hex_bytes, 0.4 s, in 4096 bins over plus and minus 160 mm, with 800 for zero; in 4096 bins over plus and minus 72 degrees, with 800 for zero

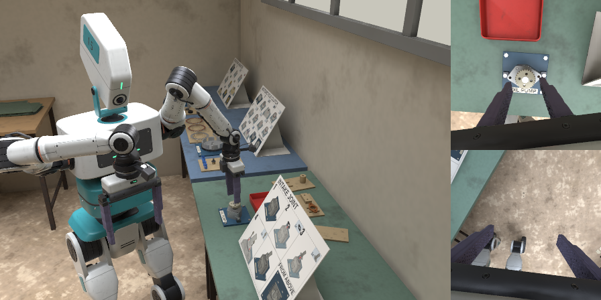R -249 648 920, 0 100 0, -78 0 -63, 128. L 19 853 1424, 4 100 2, 40 0 -92, 55. Base. Camera 1756, -1 42 91, 100 2 0

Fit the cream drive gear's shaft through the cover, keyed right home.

8008008008008008000008138016BD8037FA7FE817800800800
